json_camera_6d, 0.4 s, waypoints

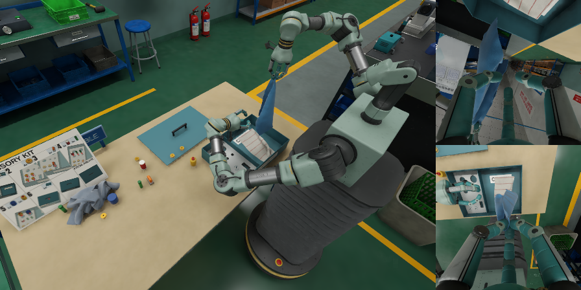R 277 -327 1065, -6 63 77, 98 -10 15, 0, tips 0 -8 149, 7 6 149, -3 5 146. L 145 -138 1193, 69 -24 69, -65 23 73, 27, tips 0 23 145, 18 -11 144, -18 -11 145. Base. Camera 1062, 5 -64 -77
{"right": {"position": [0.277, -0.327, 1.065], "rotation": [-0.173, -0.768, 0.617, 0.983, -0.099, 0.152], "gripper": 0.000, "thumb": [0.000, -0.008, 0.149], "index": [0.007, 0.006, 0.149], "middle": [-0.003, 0.005, 0.146]}, "left": {"position": [0.145, -0.138, 1.193], "rotation": [0.330, 0.944, -0.007, -0.648, 0.232, 0.726], "gripper": 0.027, "thumb": [0.000, 0.023, 0.145], "index": [0.018, -0.011, 0.144], "middle": [-0.018, -0.011, 0.145]}, "base": [0.000, 0.000, 0.000]}

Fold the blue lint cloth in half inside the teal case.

{"right": {"position": [0.276, -0.328, 1.064], "rotation": [-0.161, -0.765, 0.624, 0.986, -0.093, 0.141], "gripper": 0.005, "thumb": [0.000, 0.008, 0.140], "index": [-0.010, -0.006, 0.137], "middle": [0.009, -0.006, 0.137]}, "left": {"position": [0.150, -0.150, 1.205], "rotation": [0.128, 0.975, 0.181, -0.624, -0.063, 0.779], "gripper": 0.035, "thumb": [0.000, 0.026, 0.147], "index": [0.022, -0.013, 0.146], "middle": [-0.022, -0.013, 0.147]}, "base": [0.000, 0.000, 0.000]}
